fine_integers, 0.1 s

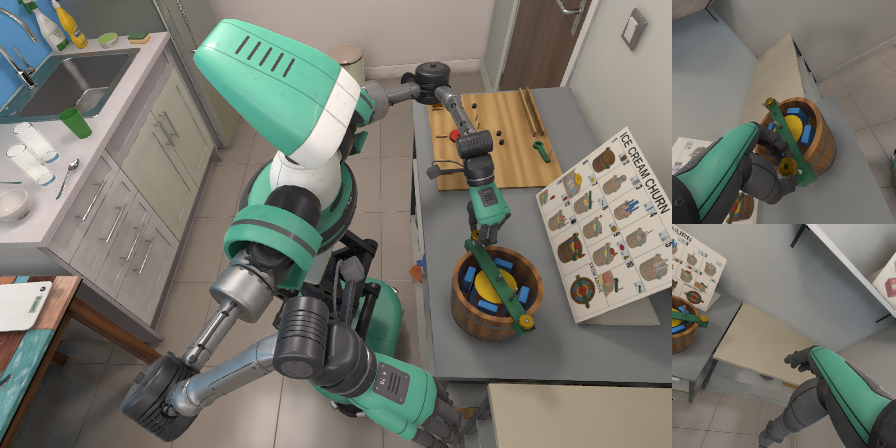R 348 -414 430, 0 0 -100, 100 -1 0, 96, tips 15 -12 123, 21 106 124, 4 106 125, -13 107 122, -28 104 102. L 423 52 194, 2 0 -100, -56 83 -1, 22, tips 15 -27 124, 24 -63 125, 6 -64 125, -10 -43 56, -22 -42 51. Base. Camera 368 -540 1004, -29 53 -80, 94 32 -13
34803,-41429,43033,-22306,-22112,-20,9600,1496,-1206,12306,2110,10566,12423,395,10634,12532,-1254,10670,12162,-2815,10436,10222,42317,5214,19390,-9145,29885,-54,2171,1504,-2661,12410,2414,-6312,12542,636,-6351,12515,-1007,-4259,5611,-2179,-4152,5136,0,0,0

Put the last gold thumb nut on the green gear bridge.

34787,-41408,43043,-22306,-22114,-20,9600,1492,-1200,12307,2112,10562,12425,393,10631,12533,-1256,10666,12164,-2816,10434,10224,42083,5351,19059,-9109,29768,-50,673,1608,-3855,12120,2278,-5577,12367,614,-5802,12324,-1056,-4214,5648,-2114,-4066,5217,4,-8,0
